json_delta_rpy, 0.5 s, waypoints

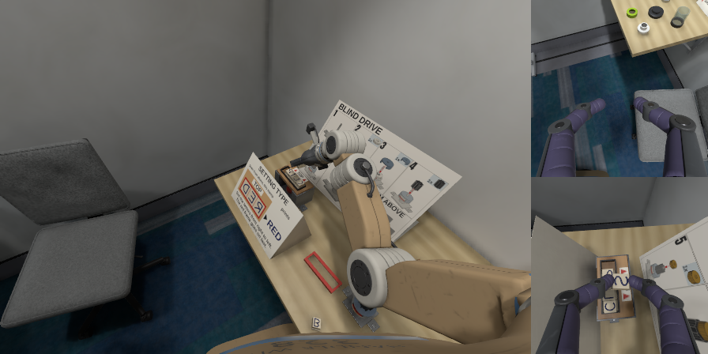R 566 -266 165, 61 10 -79, 14 -99 -2, 16, tips 0 -15 145, 0 18 146. L 389 744 246, -1 61 -79, 100 1 -1, 37, tips 0 27 146, 0 -27 146. Base. Head -15 49. Camera 91 -18 695, 63 -17 -76, -26 -97 0

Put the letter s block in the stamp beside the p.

{"right": {"position": {"x": 39.5, "y": 30.8, "z": -30.1}, "rotation": {"roll": -0.4, "pitch": -1.9, "yaw": 6.5}, "grip": 0.01, "thumb": {"thumb_x": 0.0, "thumb_y": 12.6, "thumb_z": -5.0}, "index": {"index_x": 0.0, "index_y": -18.5, "index_z": -7.8}}, "left": {"position": {"x": 0.0, "y": -0.1, "z": 0.1}, "thumb": {"thumb_x": 0.0, "thumb_y": -0.5, "thumb_z": -0.1}, "index": {"index_x": 0.0, "index_y": 0.2, "index_z": 0.0}}}
